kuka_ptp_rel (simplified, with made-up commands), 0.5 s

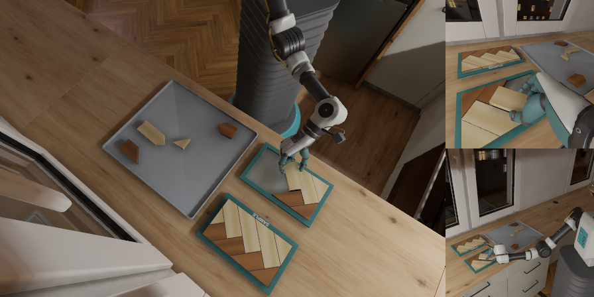R joints 39 -5 51 -50 -78 122, 632 -314 57, 49 -14 -86, -24 -97 2, 30, tips 15 14 124, 15 74 126, 6 45 63, -10 42 56, -22 42 51. Torso joints 442. Base. Camera 803 -625 851, -38 15 -91, 38 93 -1

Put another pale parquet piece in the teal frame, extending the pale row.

PTP_REL {A1 -1.42, A2 2.12, A3 3.76, A4 7.75, A5 0.44, A6 -1.20}
GRIP(14.8)
